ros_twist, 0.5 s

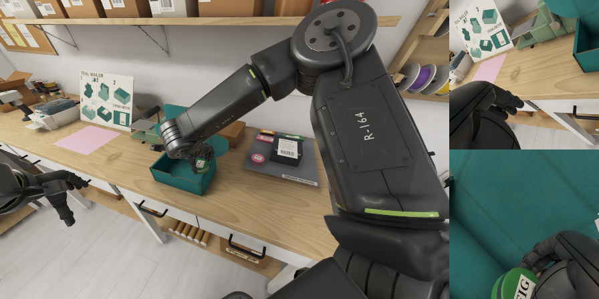R 494 -102 979, 0 -1 -100, 79 -61 0, 47, tips 12 3 104, 18 62 105, 3 64 105, -10 60 102, -23 60 92. L 436 198 1036, 0 0 -100, -100 0 0, 81, tips 13 10 103, 18 -89 104, 3 -90 105, -11 -90 102, -24 -88 86. Base. Head -24 40. Camera 131 -34 1346, 70 -31 -65, -41 -91 0

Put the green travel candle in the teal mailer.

right_twist: {linear: {x: 0.142, y: 0.140, z: -0.004}, angular: {x: -0.01, y: -0.01, z: 0.03}}
right_gripper: {position: 0.033}
right_thumb: {thumb_x: 0.000, thumb_y: 0.000, thumb_z: 0.000}
right_index: {index_x: 0.000, index_y: 0.000, index_z: 0.000}
right_middle: {middle_x: 0.000, middle_y: 0.000, middle_z: 0.000}
right_ring: {ring_x: 0.000, ring_y: 0.000, ring_z: 0.000}
right_little: {little_x: 0.000, little_y: 0.000, little_z: 0.000}
left_twist: {linear: {x: 0.000, y: 0.001, z: 0.000}, angular: {x: 0.00, y: 0.00, z: 0.00}}
left_gripper: {position: 0.081}
left_thumb: {thumb_x: 0.000, thumb_y: 0.000, thumb_z: 0.000}
left_index: {index_x: 0.000, index_y: 0.000, index_z: 0.000}
left_middle: {middle_x: 0.000, middle_y: 0.000, middle_z: 0.000}
left_ring: {ring_x: 0.000, ring_y: 0.000, ring_z: 0.000}
left_little: {little_x: 0.000, little_y: 0.000, little_z: 0.000}
cmd_vel: {linear: {x: 0.000, y: 0.000}, angular: {z: 0.000}}
head: {pan: 0.00, tilt: 0.00}
